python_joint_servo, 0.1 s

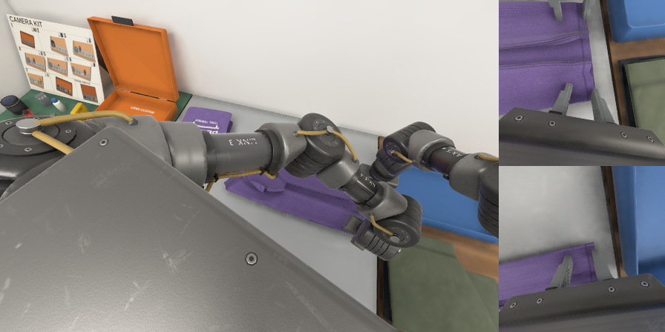R joints 78 -4 -126 48 -55 13 -46, 596 -86 17, 0 0 -100, 27 -96 0, 36. L joints 66 -21 -112 66 -67 -40 -4, 457 -127 19, 42 -2 -91, -4 -100 0, 36. Torso joints 835. Base. Camera 103 40 716, 42 31 -86, 59 -81 0
right.servo_j([1.358, -0.067, -2.203, 0.832, -0.960, 0.229, -0.806])
right.gripper.move(0.036)
left.servo_j([1.147, -0.371, -1.952, 1.149, -1.175, -0.704, -0.076])
left.gripper.move(0.036)
torso.move(0.835)
base.move(0.000, 0.000, 0.000)

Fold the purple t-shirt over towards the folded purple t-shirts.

right.servo_j([1.351, -0.072, -2.210, 0.816, -0.956, 0.236, -0.813])
left.servo_j([1.139, -0.369, -1.949, 1.138, -1.167, -0.706, -0.094])
